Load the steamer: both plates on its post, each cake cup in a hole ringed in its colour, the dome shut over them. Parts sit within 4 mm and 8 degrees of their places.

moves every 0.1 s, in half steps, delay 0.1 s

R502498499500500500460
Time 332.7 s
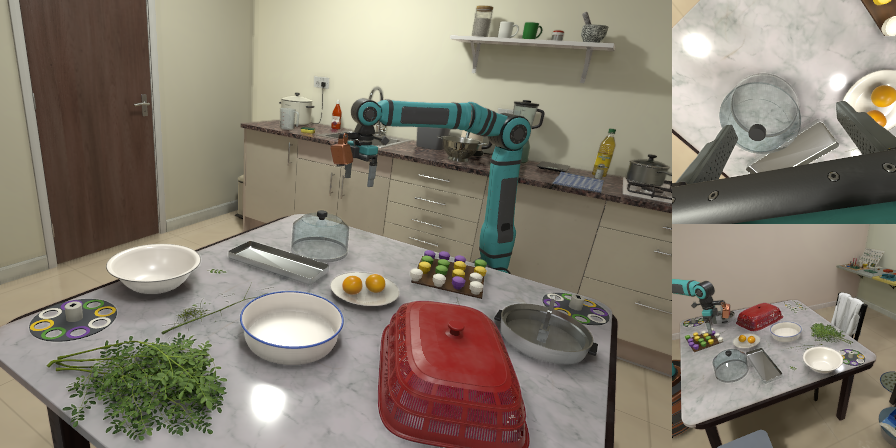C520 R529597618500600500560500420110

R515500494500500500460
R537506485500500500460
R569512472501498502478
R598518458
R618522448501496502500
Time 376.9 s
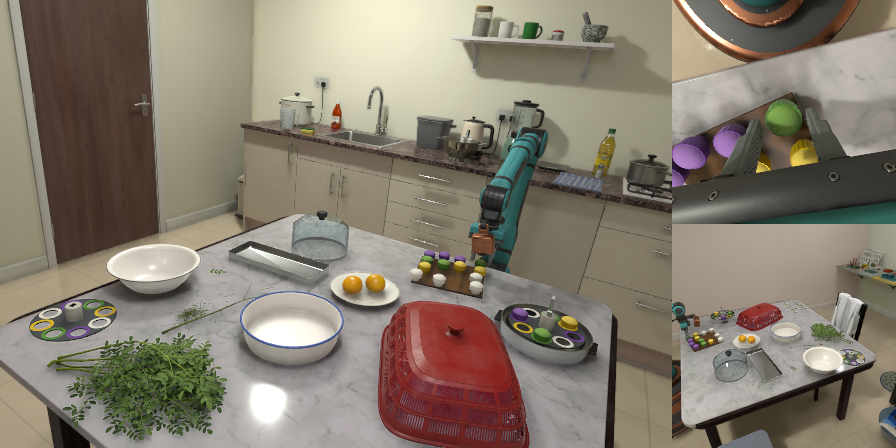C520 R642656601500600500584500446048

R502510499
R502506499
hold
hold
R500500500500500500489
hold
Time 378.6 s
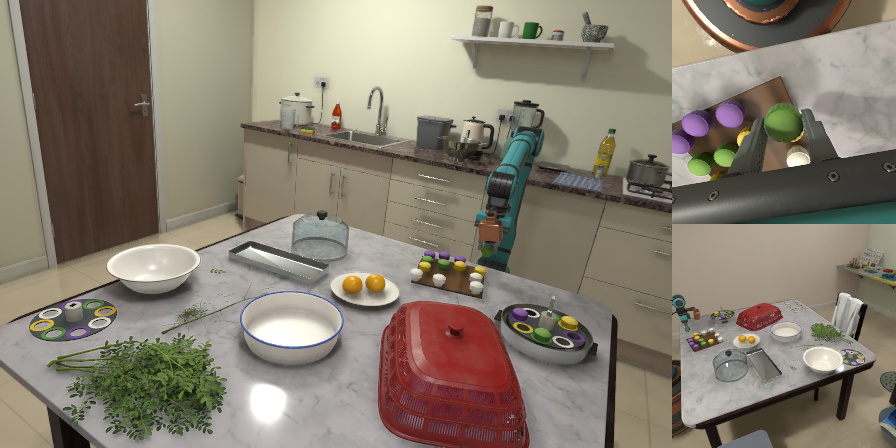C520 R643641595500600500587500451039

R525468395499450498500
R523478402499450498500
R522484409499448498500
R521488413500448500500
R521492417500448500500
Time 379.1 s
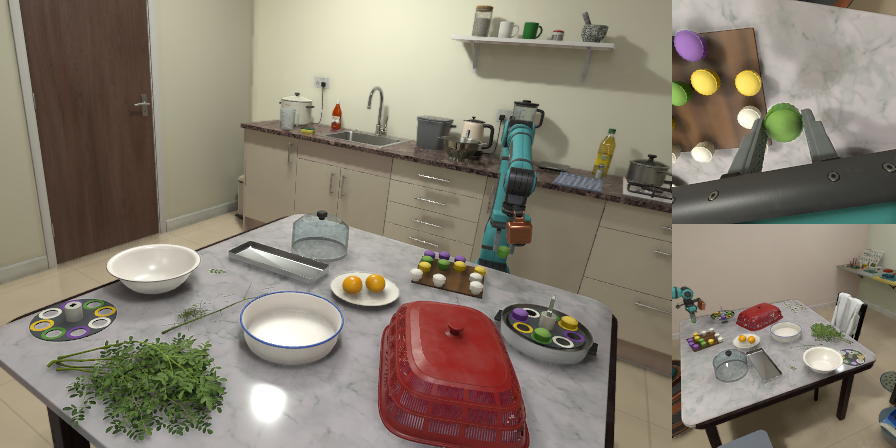C520 R648634574500600500598500482039

R519494420500448500500
R518496422499448498500
R520496424499450498500
R518496424498450499500
R520496424498450501500
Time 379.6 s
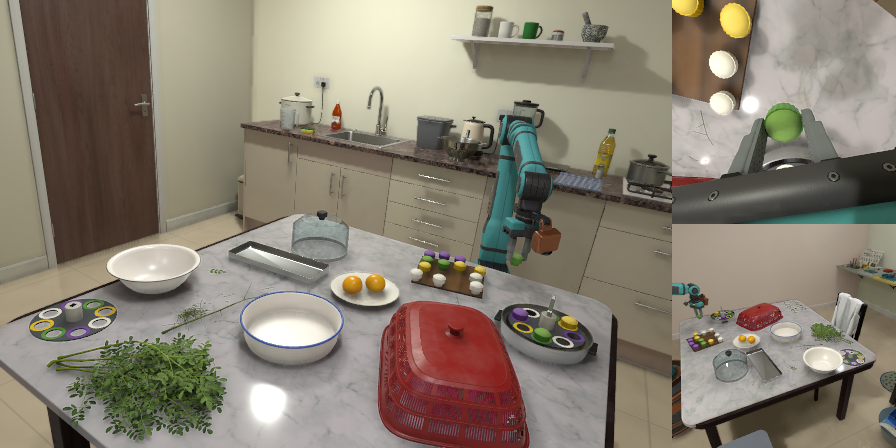C520 R652633558500600501598500518039

R520498422498448501500
R519498420500448500500
R520500415500448500500
R519502414500450500500
R522506407500450500500
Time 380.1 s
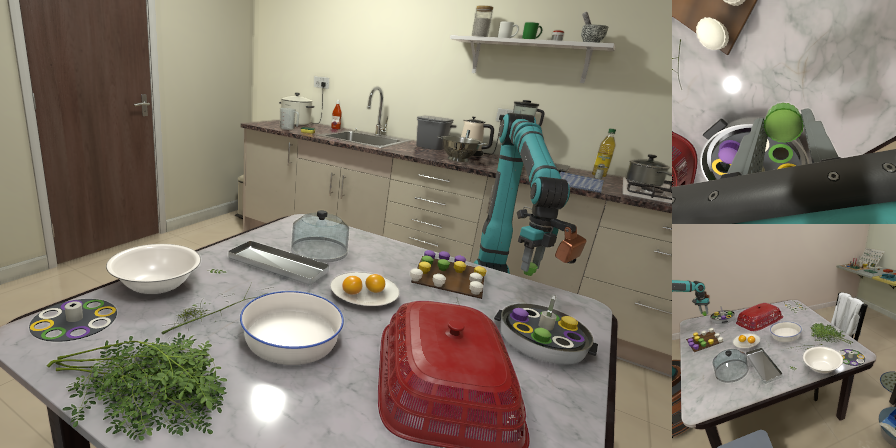C520 R656633542500600500585500552039

R523512402500450500500
R526522393499454498500
R526532393499458498500
R519542414498472499500
R514544444
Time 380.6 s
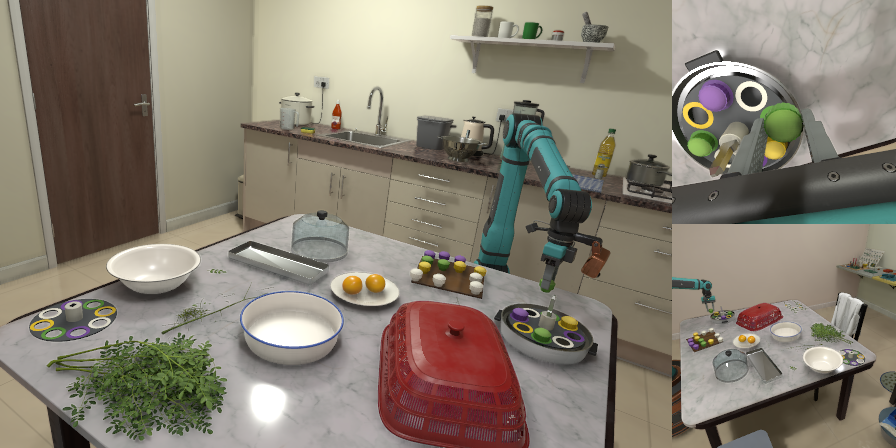C520 R660636521500600501563499577039

R508532475
R504516491
R502504499500500500500
hold
hold
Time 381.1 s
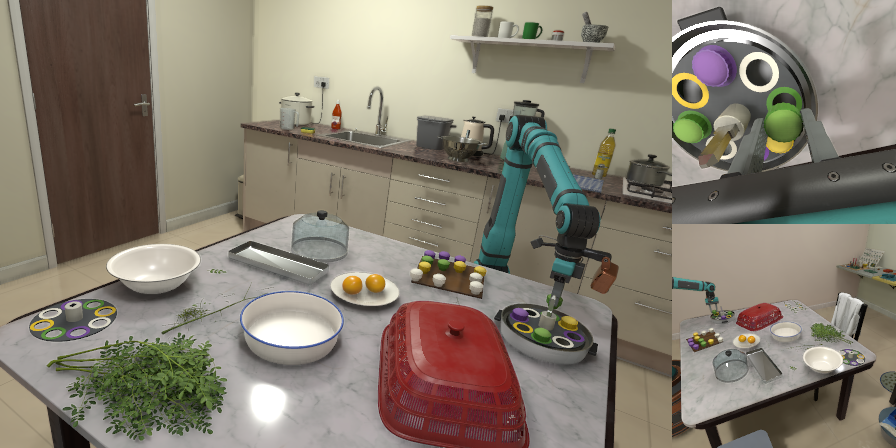C520 R662642514500600500558500582039

hold
hold
hold
R499496504
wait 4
R501512504
R501528504
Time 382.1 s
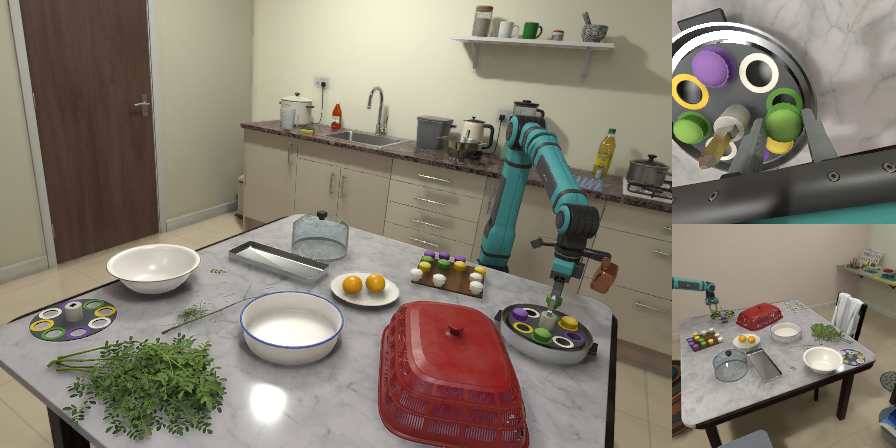C520 R662642514500600500558500582039

R503542503
R502544501
R501536502
R501526502
R501516504
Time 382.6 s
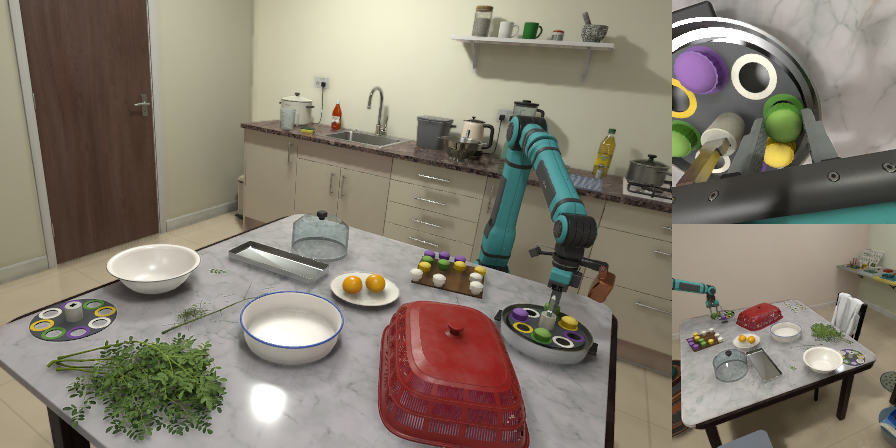C520 R662650514500600500558500582039

R501510504
R501504502
hold
hold
R501498502500500500509
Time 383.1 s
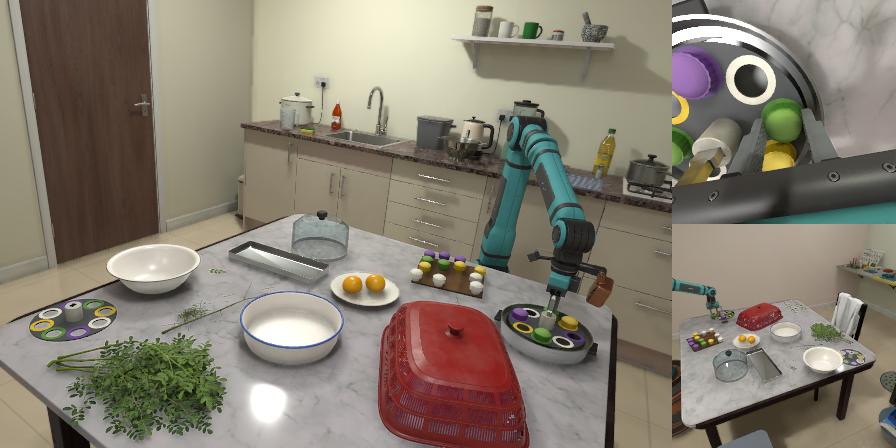C520 R662652514500600500558500582039

hold
hold
hold
R501492502
R501476502
R499456504
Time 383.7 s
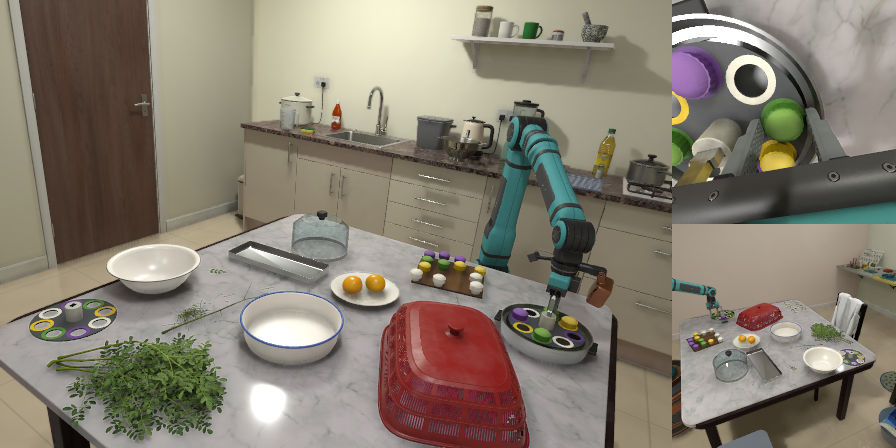C520 R662653514500600500558499582048

R491436513
R480428526500502500500
R458434551498508501500
R436448576500514500500
R419466597500520500500
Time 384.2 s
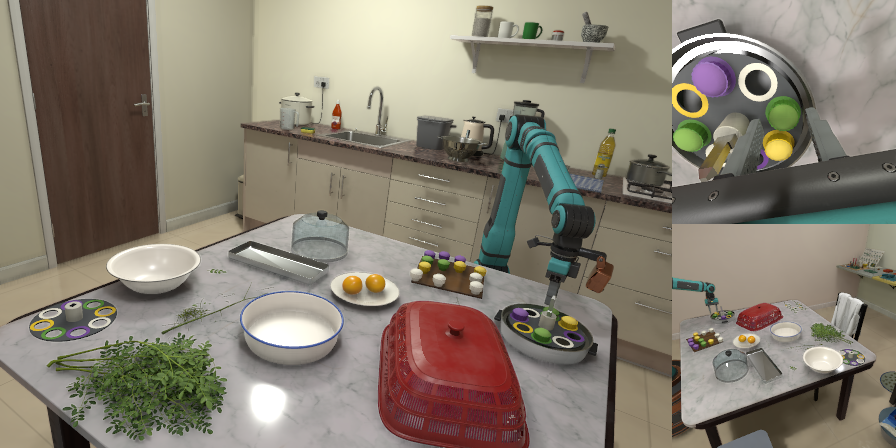C520 R660642517500600500559500581048

R411484606500526500500
R408498611501530502500
R407506611501530502500
R407516611501530502500
R408526611501528502500
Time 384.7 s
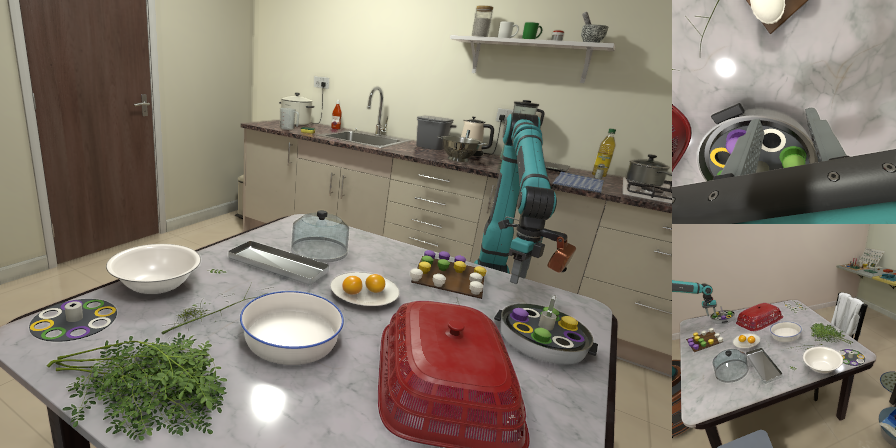C520 R642638537501600500572500570048

R416542600501522502500
R427554587501516502500
R451560562
R471556537
R488538518
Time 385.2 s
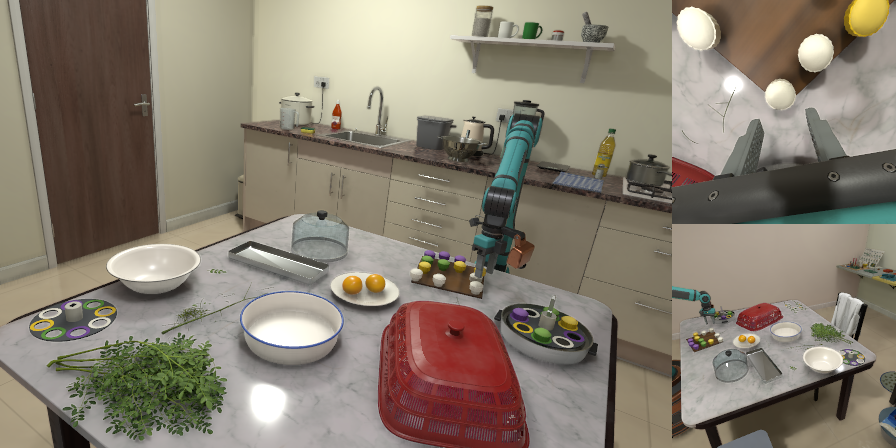C520 R626647555501600499581500558048

hold
hold
hold
hold
hold
hold
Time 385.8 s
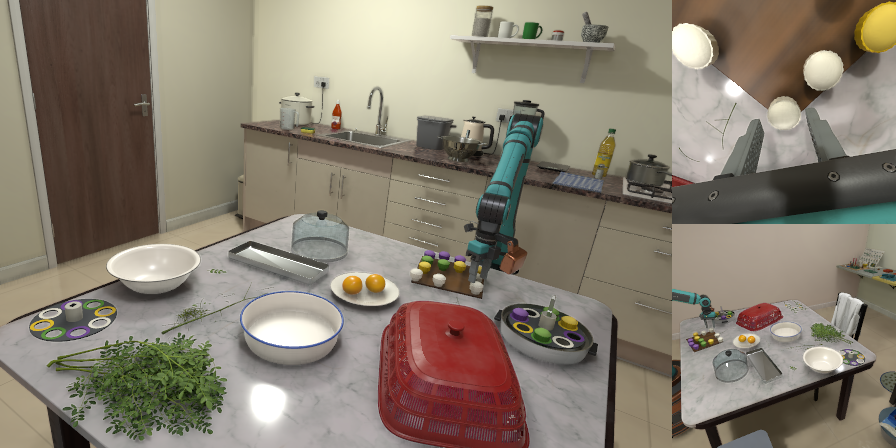C520 R624652558500600500581500558048

R502500499
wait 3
R501508502
R500520500
R500528500
R502530499
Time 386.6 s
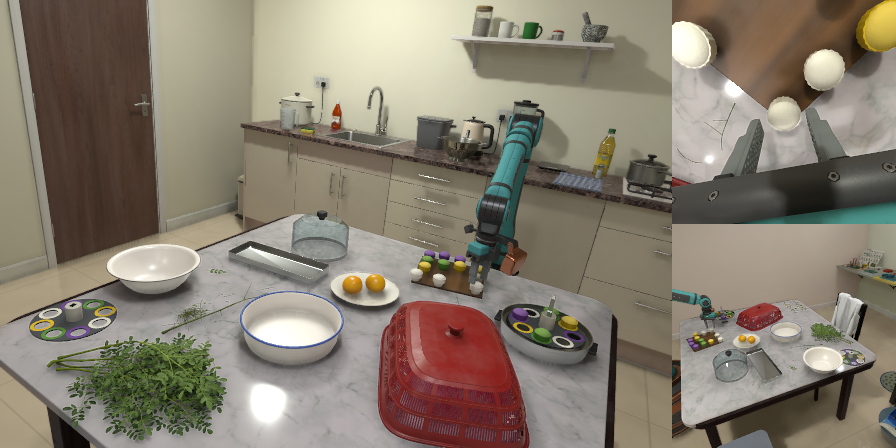C520 R624653557500600500581500558048

R502524501
R501518502
R501510502
hold
hold
